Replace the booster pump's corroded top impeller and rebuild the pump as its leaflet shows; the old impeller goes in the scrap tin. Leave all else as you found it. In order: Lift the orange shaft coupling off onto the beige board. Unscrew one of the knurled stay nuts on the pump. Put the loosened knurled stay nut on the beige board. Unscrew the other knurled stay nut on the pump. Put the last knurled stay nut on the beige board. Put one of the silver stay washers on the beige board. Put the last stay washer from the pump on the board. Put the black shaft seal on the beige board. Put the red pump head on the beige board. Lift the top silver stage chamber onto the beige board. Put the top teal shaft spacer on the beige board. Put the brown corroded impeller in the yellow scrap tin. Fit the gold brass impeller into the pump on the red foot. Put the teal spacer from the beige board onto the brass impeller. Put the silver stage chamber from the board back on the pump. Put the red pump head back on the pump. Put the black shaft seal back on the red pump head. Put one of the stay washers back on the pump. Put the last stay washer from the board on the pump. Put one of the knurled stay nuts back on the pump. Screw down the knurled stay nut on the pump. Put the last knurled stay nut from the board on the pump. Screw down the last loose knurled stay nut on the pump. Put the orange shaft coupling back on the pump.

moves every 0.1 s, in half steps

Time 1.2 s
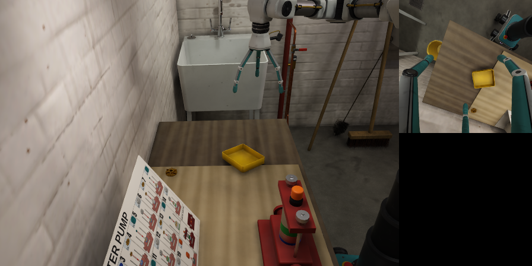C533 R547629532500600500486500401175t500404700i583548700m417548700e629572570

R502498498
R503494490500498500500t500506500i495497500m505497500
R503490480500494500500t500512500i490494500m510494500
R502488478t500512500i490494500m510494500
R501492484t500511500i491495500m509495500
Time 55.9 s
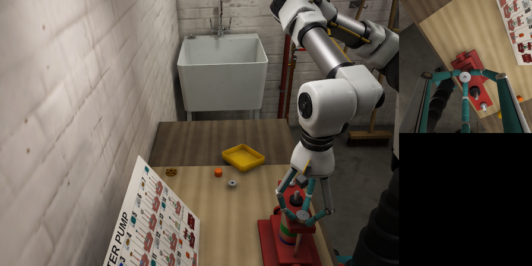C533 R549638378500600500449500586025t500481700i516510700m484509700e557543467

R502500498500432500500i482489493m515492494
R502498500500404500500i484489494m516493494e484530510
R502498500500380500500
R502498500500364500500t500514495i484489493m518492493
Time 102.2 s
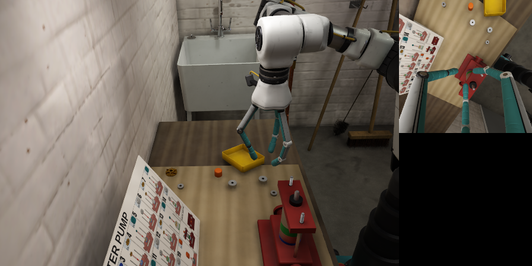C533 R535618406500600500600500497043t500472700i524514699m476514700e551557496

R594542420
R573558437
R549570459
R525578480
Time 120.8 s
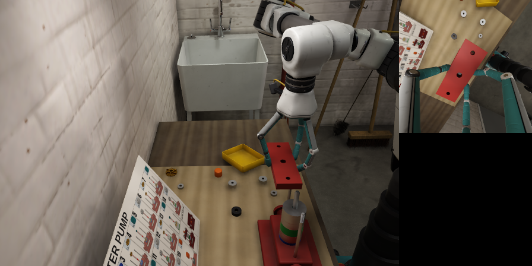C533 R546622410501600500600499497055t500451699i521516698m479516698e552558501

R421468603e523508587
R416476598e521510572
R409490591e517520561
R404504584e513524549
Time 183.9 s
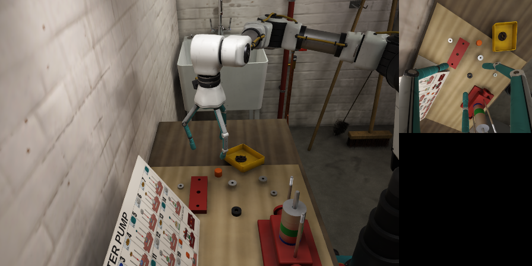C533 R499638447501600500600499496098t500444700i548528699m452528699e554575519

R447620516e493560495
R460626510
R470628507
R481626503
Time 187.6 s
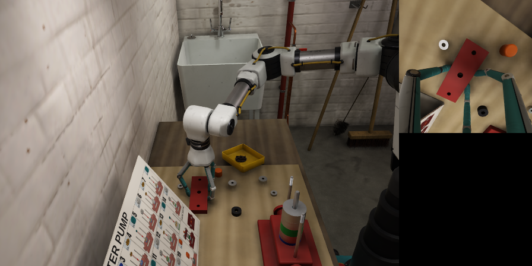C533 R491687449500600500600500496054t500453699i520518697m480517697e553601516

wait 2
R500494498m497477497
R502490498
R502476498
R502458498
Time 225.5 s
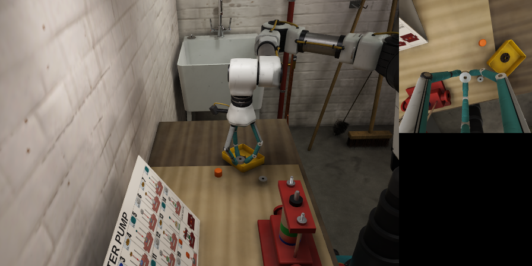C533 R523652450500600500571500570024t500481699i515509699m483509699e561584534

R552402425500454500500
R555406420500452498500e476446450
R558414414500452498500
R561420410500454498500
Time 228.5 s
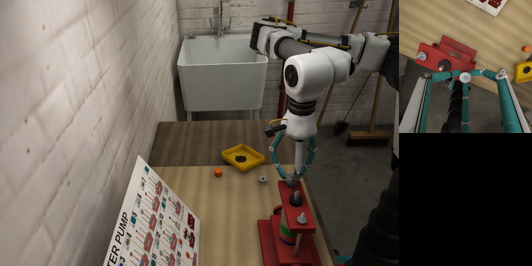C533 R550637409500600500513500599024t500481699i515509699m483510699e548573500

R502500498500548500500t500508497i489495496m511493496e504486503
R502500498500586500500t500509498i487494496m513492496
R502498498500614500500t500509498
R502498498500634500500m512491496
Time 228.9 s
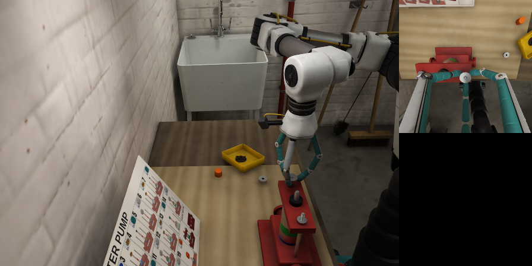C533 R550637409500600500562500578023t500482699i515508699m484510699e549570501

R502500498500640500500e507470505
R504500499500642500500t500506498i489496496m510492496
R504500499500642500500
R504500499500642500500e508470501
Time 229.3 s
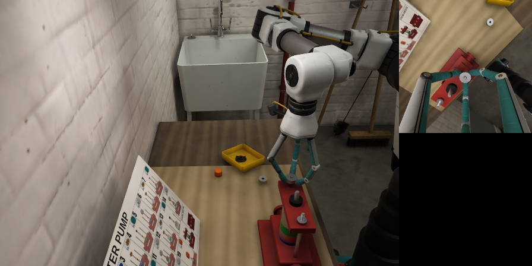C533 R550638409500600499600500504024t500481699i515508699m484509699e550565501

R502500498500642500500t500507498i489497497m510493497
R502500498500642500500e511464498
R503500496500642498500
R503500496500642498500e512462500
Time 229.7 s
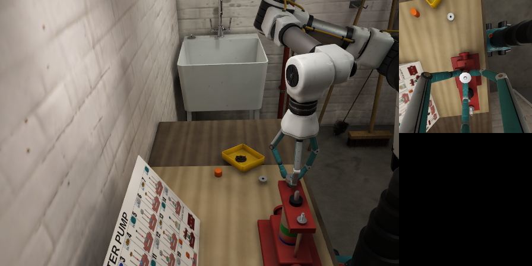C533 R551638409500600500575500434024t500482699i515509699m483510699e551559501

R503498496500642500500t500508498i488495497m512492496
R503498496502642500500t500509497i486494495m514491495
R503500496500642500500t500508498i487495496m512492496e513464494
R503500496500642500500t500506498i489497496m510492496
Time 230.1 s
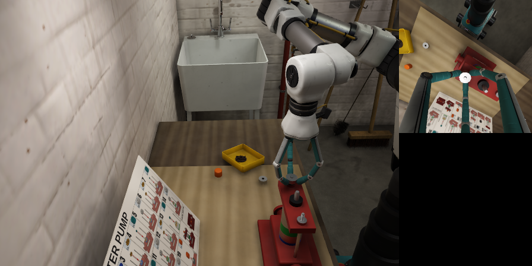C533 R551638409500600500488500401023t500482699i515509699m484510699e554552500

R503500496500642500500i489497497e517458495
R503500496500642500500t500507498m511492496
R501500496500642500500t500506498i490496497m511493496e520456491
R500498498500642500500
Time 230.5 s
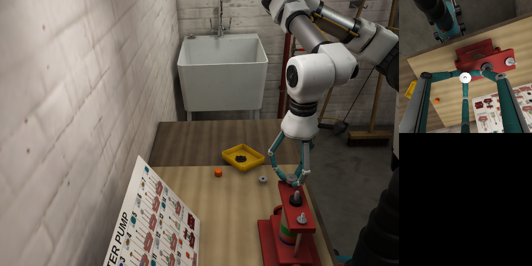C533 R551638409500600500417500444024t500482698i515509699m483510699e557544498

R500500498500642500500e522454487
R500500498500642500500
R502500498500642500500e527450482
R502500498500642500500
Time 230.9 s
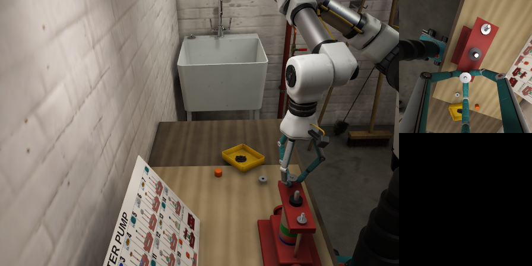C533 R550638409500600500401500517024t500482698i515509699m484510699e561536495

R500500498500638500500i488496496m511492496e532448477
R500498498500618500500t500508498i486495495m512491495
R502498498500588500500t500509498i484495495m514490495
R502498498500552500500
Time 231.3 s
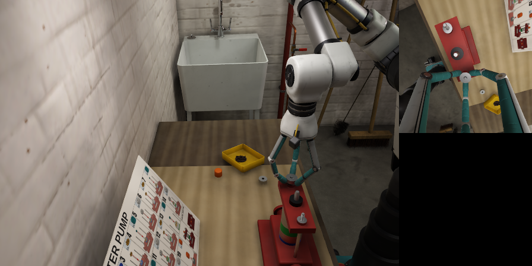C533 R550638409500600500442500581023t500482698i515509699m484510699e566528491

Rt500507498i487496496m512491496
Rt500508497i486495495m513490495
Rt500509497i485494495m514490495
hold
Rt500507498i489496496m511493496
Rt500502500i496499499m504498499
R502498498500496500500t500499500i501500500m499500500
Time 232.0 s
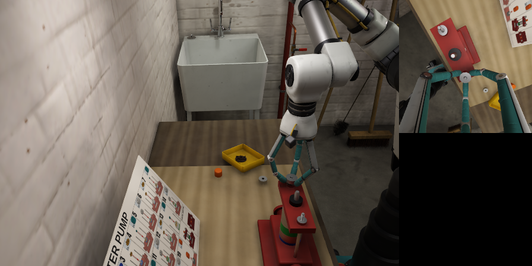C533 R550638409500600500446500584025t500481699i516509699m483510699e567527491

R504498499500490500500t500499500i501501500m499500500
R504498501500476500500t500498500i501501500m498501500
R504498501500446500500t500498500i501501500m498501500
R502498500500414500500e479532519
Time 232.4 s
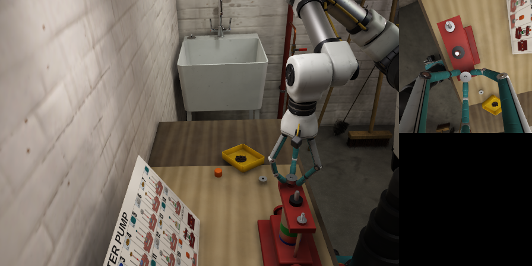C533 R550638409500600500435500576029t500479699i518511699m481511699e566528492

R502500498500386500500i501500500
R500498498500370502500
R503498496500362500500i502501500e470554524
R502498498500360500500i502501500
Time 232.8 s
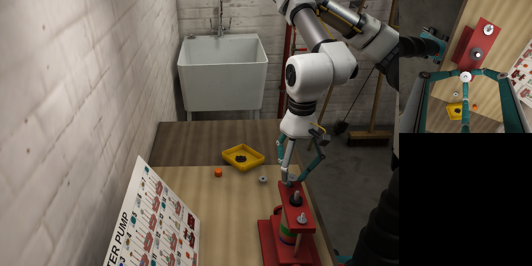C533 R550638409500600500400500501032t500478699i519511699m480511699e561537496

R503500496500360500500t500499500m499500500
R503500496500360500500t500498501m499501500e477548517
R502500498500360500500i501500500
R502498498500360500500
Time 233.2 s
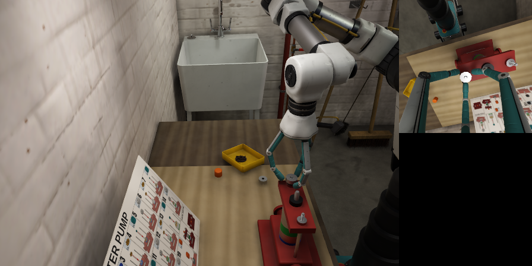C533 R550638409500600500434500425035t500476699i521512699m480512699e556545499

R502498498500360500500t500499500e482544511
R503498496500360500500
R503498496500360502500
R503498496500358502500e487540506
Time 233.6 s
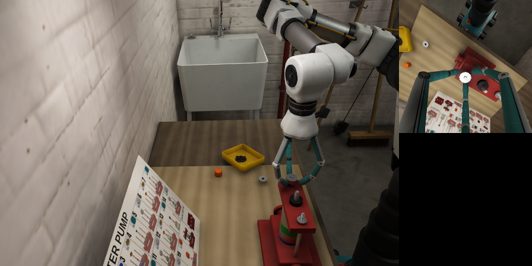C533 R551638409500600500513500401035t500476699i521512699m480512699e553553500

R500498498500358500500m499500500
R502498498502358500500
R502498498500360500500e489536502
R502500498500360502500
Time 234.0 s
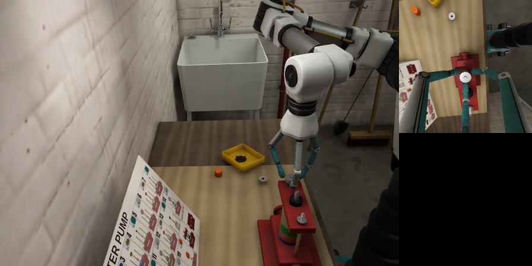C533 R550637409500600500584500445036t500476699i521512699m479512699e551560501

R502500498500360500500
R502500498500360500500e492532501
R501498496500360500500
R503498496500364502500
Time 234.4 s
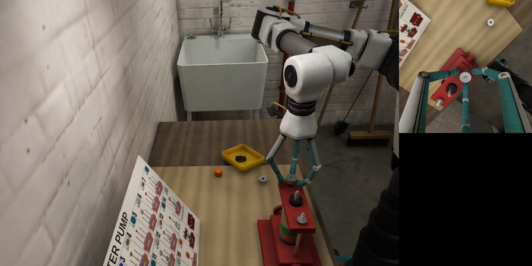C533 R550638409501600500599499517036t500476699i521512699m479512699e550565501

R503498496500384502500
R502498498500412500500
R502498498500448500500
hold
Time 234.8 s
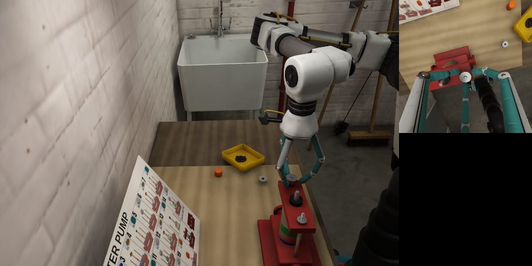C533 R550638409500600500573500569036t500476699i521512699m479512699e549570501

hold
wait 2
R500498498502502500500t500505500i496498500m504498500
R500498498502506500500
R501498496500510500500t500505500i496498500
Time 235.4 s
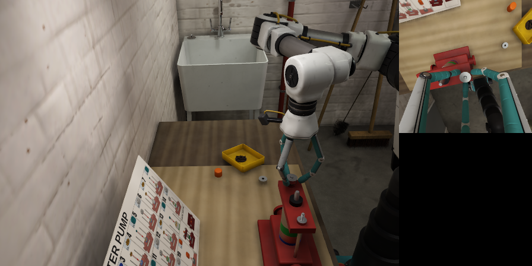C533 R550637409500600500572500570029t500479700i518510699m482511699e549570500

R503500496500516500500t500499500i496498500m503498500
R502500498500532500500t500499500i496498500m503498500e501490504
R502500498500552500500i499500500m504498500
R502498498500588500500t500506499i495497498m504497499
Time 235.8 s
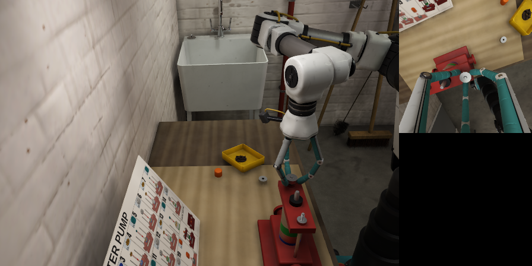C533 R550638409500600500583500556027t500479700i517509700m484510700e549568501

R502498498500618500500t500510497i488494496m510494496
R503498496500638500500t500513496i483492494m514490494e508468501
R503498496500644500500m515490494
R503496496502646500500
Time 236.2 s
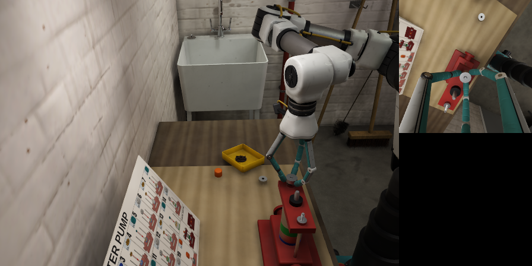C533 R550638409500600500599500483023t500482699i516507699m485511699e550563501

R503498496500646500500i483494494m514490494e511464498
R501498496500646500500
R500498498500646500500
R500498498500646500500e514460500
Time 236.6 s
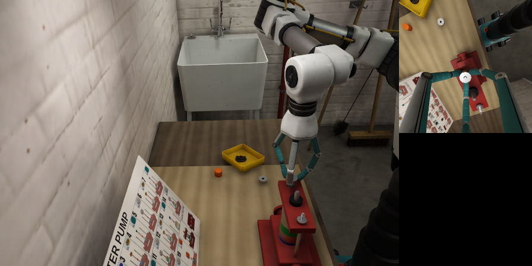C533 R550638409500600500549500413023t500482699i516507699m485511699e552557500

R500496498500648500500
R500496498500648500500
R500498498500646500500t500510497i482495494m513489495e517458495
R500498498500646500500
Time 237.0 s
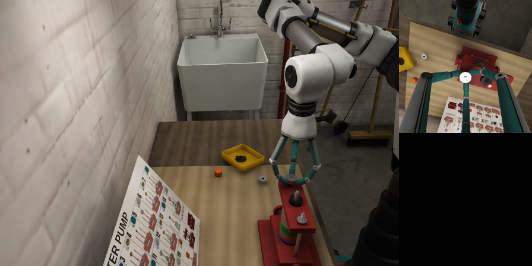C533 R550638409500600500463500407023t500482699i516507699m485511699e554550499

R500496498502646500500
R500498498502648500500e520454491
R500498498500646500500
R502498500500646500500e526448488
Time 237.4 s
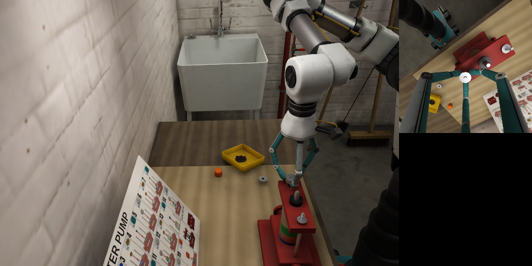C533 R550638409500600500404500471023t500482699i516507699m485510699e558541497

R502498500500646500500
R502498500500648500500
R502498500502642500500e532446477
R502498500502620500500i483496494m514490494
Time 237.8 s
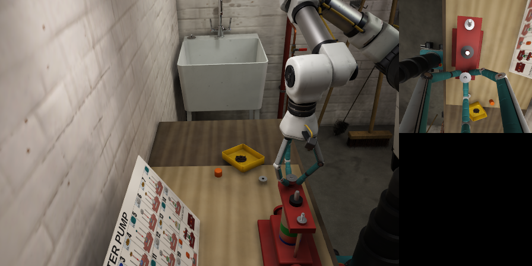C533 R550638409500600500417500556023t500482699i516508699m485510699e563532494

R502496500502590500500
R502498500500552500500
hold
R504498501500506500500
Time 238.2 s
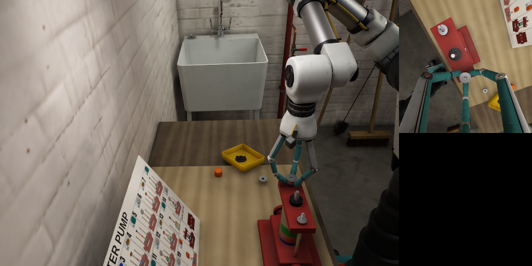C533 R550638409500600500446500584023t500482699i515508699m484510699e566528491

hold
hold
Rt500508498i487497496m511493496
R504496501500496500500t500503499i496499499m504498499
R504496501500488500500t500499500i501500500m499500500
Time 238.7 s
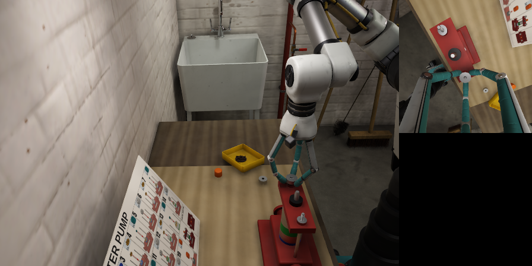C533 R550638409500600500446501584025t500481699i516508699m484510699e566527491

R504498501500474500500t500499500i501501500m499501500
R504498499502444500500t500499500i501501500m498501500
R504498499502414500500t500498500i501501500m498501500e479534517
R504498499500386500500t500498500i502501500m497501500
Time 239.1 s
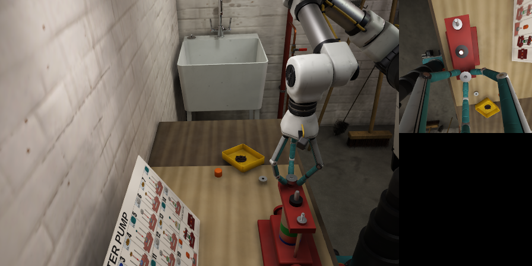C533 R551638409500600500419500559030t500478699i518510700m481511699e564531493

R502500498500370500500e472548524
R502498498500362500500
R503498496500360500500
R503498496500360500500i501501500e475552520
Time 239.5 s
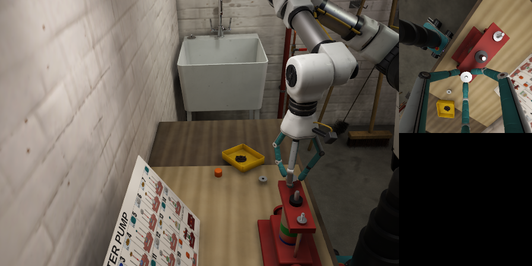C533 R551638409500600500400500490033t500477699i520511700m480512699e559540497

R500500498500360500500t500499500
R502500498500360500500e481544515
R503500496500360500500t500499500m499500500
R503498496500360500500
